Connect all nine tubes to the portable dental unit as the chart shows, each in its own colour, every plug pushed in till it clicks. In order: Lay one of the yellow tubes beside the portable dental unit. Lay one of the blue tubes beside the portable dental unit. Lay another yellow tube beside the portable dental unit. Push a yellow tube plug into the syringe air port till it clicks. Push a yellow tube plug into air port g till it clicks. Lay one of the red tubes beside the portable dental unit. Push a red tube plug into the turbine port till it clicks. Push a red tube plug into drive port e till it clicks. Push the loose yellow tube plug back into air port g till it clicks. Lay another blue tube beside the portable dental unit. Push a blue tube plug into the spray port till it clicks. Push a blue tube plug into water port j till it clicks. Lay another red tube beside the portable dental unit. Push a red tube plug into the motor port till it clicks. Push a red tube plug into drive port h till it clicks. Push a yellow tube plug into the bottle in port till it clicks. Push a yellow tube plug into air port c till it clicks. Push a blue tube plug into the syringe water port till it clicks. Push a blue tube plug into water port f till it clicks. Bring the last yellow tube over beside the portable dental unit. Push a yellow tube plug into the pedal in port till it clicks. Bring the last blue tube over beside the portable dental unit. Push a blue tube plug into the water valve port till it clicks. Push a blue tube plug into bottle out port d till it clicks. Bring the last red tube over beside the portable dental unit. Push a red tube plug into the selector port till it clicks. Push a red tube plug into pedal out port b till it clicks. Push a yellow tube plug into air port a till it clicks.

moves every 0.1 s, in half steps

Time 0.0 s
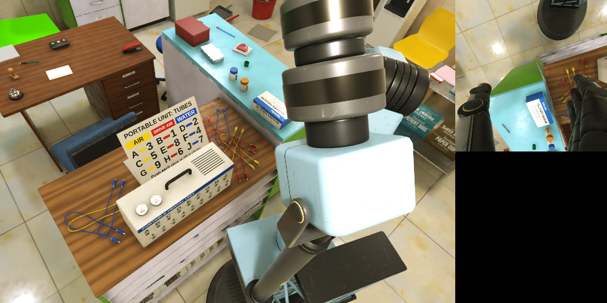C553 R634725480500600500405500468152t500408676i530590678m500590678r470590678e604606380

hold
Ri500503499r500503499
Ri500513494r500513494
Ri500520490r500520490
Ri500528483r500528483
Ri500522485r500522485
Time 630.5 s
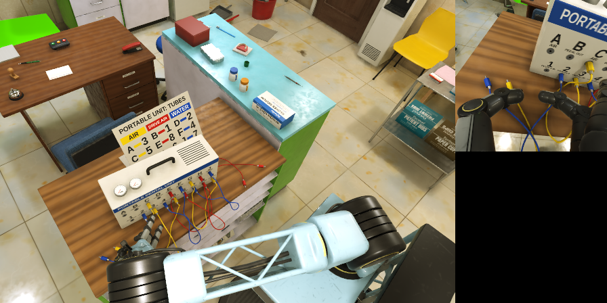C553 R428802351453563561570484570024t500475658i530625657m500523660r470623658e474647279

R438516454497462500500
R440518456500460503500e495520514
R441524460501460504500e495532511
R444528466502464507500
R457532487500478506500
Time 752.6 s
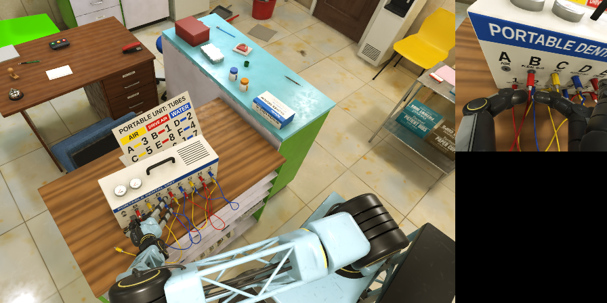C553 R436798376466560572584484552009t500482657i530624657m500514659r470623659e476656273

Rt500500501i500501500m500500501r500502498
Rt500501500m500499500r500501499
Rt500500501m500503502
R497500506
R495500511t500501500m500500501
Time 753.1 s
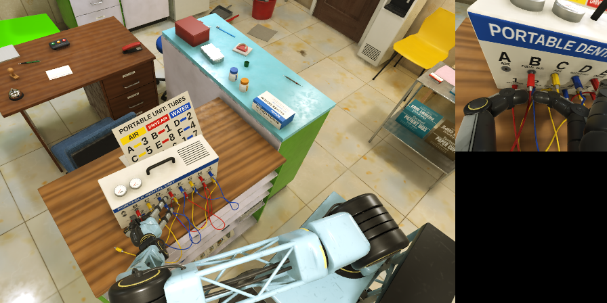C553 R436798376466560572584484552005t500484658i530625657m500513659r470624657e476656273

R495498511t500505500m500496501
R493496510
R493494513m500495500
R492496514t500501500m500496498
R490498519t500506496i500497503m500487492r500495504
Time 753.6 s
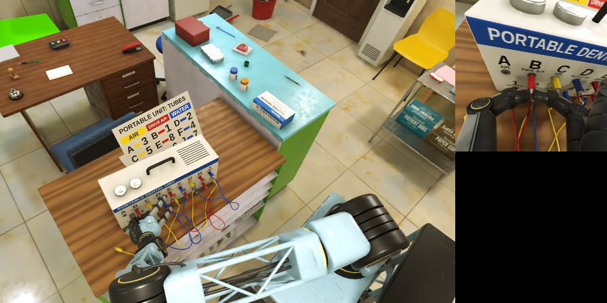C553 R435798377466561572584484552001t500487657i530625657m500511660r470624657e475656275

R489498520t500512493i500493506m500479486r500493506
R490498519t500513492i500492507m500477485r500492506
Ri500492506r500492506
Ri500492506r500492506
Ri500492506r500492505
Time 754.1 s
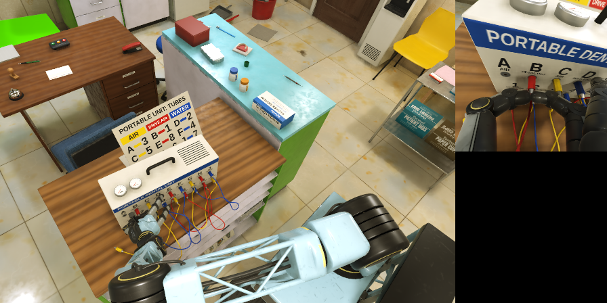C553 R434798379466561572584484553000t500488656i530614666m500509658r470615665e475656276

Ri500492505r500492505
Ri500493505r500492505
Rr500492505
Ri500496502r500492505
Ri500501499r500492505
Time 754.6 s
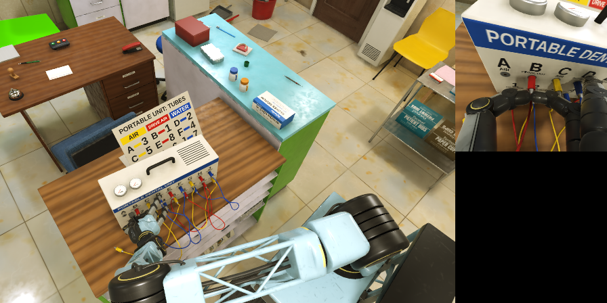C553 R434798379466561572584484552000t500488656i530605672m500509658r470607670e475656276

Ri500502499r500492505
Ri500498501r500491504
Ri500497502r500493504
Ri500499501r500494503
Ri500499500m500479487r500494503
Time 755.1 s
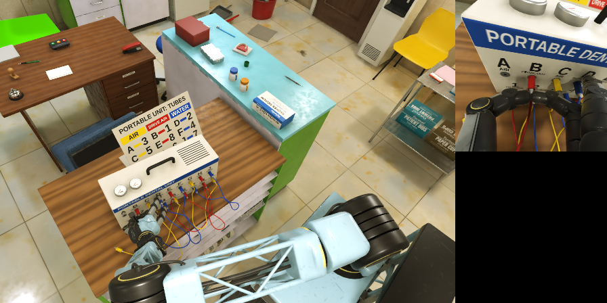C553 R434798379467561572584484552000t500488656i530605672m500509658r470601674e475656275

R497500509t500509495i500503498m500483490r500499500
R499502504t500504499i500512492m500493497r500513492
R499504501t500495502i500517488m500505501r500520487
Rt500490502i500514489m500511501r500520486
Rt500487503i500509492m500513501r500516488
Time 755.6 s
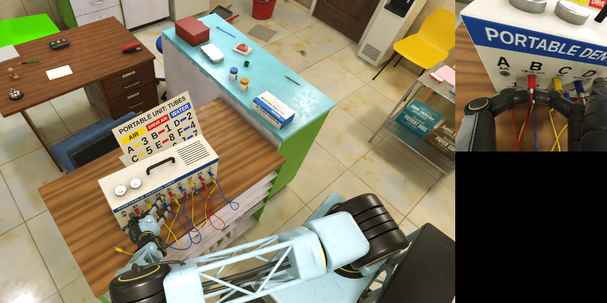C553 R434799379466560572584484552009t500483657i530619662m500515659r470620661e475657275

Rt500487503i500505496m500511501r500508493
Rt500495501i500505496m500504501r500502498
Rt500501500i500505496m500500501
R508496491t500500499m500502500
R518492478m500501500
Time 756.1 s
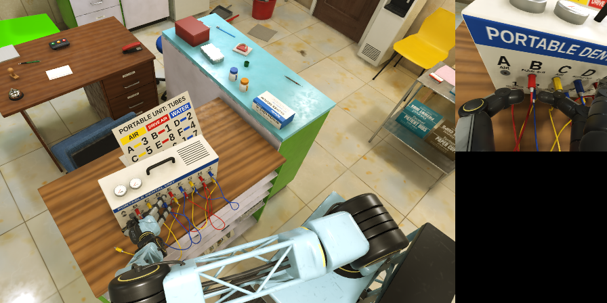C553 R435799377466560572584484552022t500476658i530624658m500522660r470621660e475656275

R525484463i500501499
R524476449r500503497e516474457
R514464442e523466444
R502454441e526458444
R476450438500498500500r500503497e529456444
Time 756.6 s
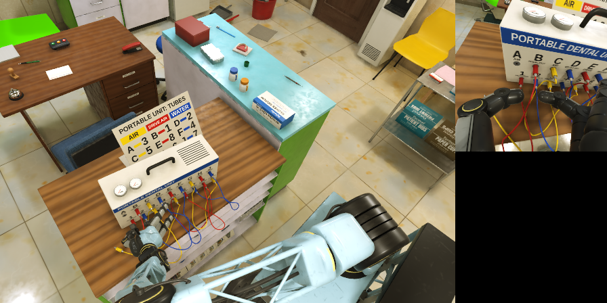C553 R438789363466560572584485553024t500475658i530625657m500523660r470620661e480647264

R454456436499496499500e526462453
R444480437499486499500e516478471
R445504444499472499500r500503497e504496493
R451524456500464500500e495508509
R455534460500464500500r500503497
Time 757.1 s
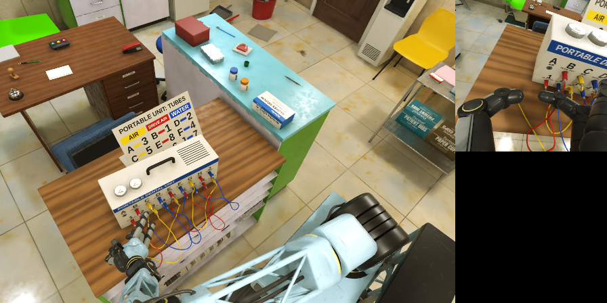C553 R424788347452561563570484569024t500475658i530625657m500523660r470618663e483643258

R467552471500472500500r500507494
R477568486499482501500
R486578500499490501500r500508493e485570524
R492576511r500503497
R497566509
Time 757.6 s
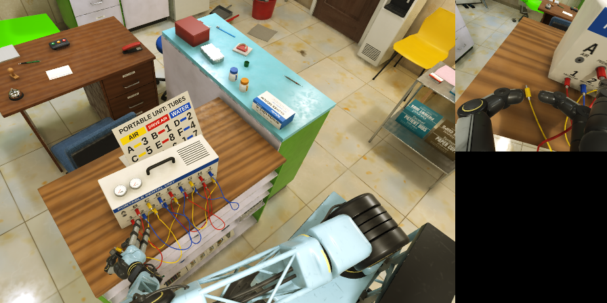C553 R418807346445561557562483577024t500475658i530625657m500523660r470625657e479658263

R499554507e497552511
R499534507
R500516503
hold
hold
hold
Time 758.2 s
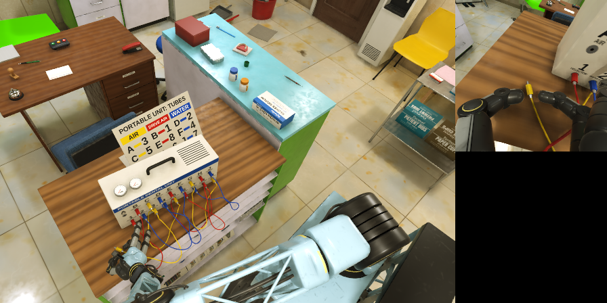C553 R418813346445561557562484577024t500475658i530625657m500523660r470625657e479666265

hold
R496512507501492504500
R492524514504486507500
R492532520507484510500
R492534517507484510500
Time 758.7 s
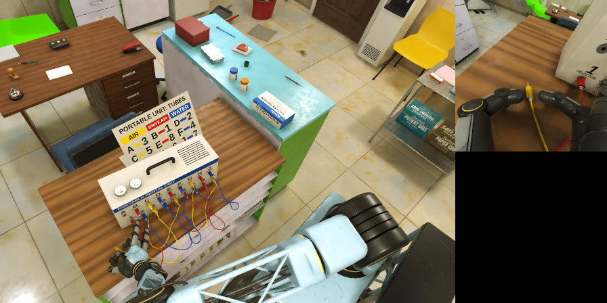C553 R416818349437556554555484582024t500475658i530625657m500523660r470625657e479673268

R496534510506488506500e504556510
R500532506e506540503
R500518500e503522503
R501514501t500501501m500498500e503514500
Rt500504501m500495500
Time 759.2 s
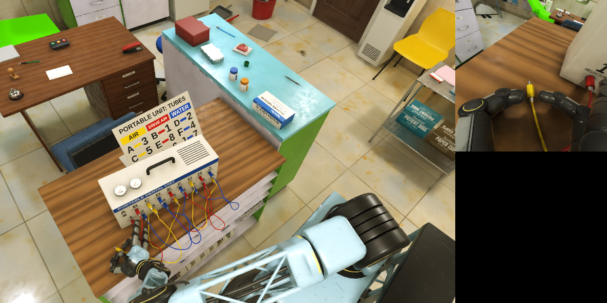C553 R415822350433554551552485584021t500477657i530625657m500522660r470625657e479680270

Rm500495500
Rt500504501m500495500
Rm500495500
Rt500503501m500495500
Rt500504500m500495500
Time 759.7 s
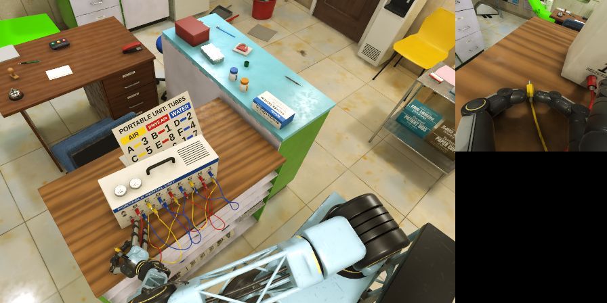C553 R415822349433554551552485584011t500480658i530625657m500514660r470625657e479680270

Rt500505500m500500499
Rt500505500m500501500
Rt500505500
Rt500505497i500497502m500491496r500497503
Rt500510494i500494505m500482490r500493506
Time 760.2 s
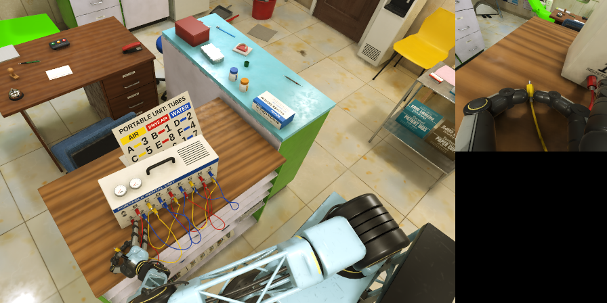C553 R415822349433554551553485584007t500483658i530622659m500513660r470624658e479680270

Rt500514491i500493506m500475485r500493506
Rt500515491i500492506r500493506
Ri500492506r500492506
Rt500516490i500492506m500476485
Ri500492505r500492506
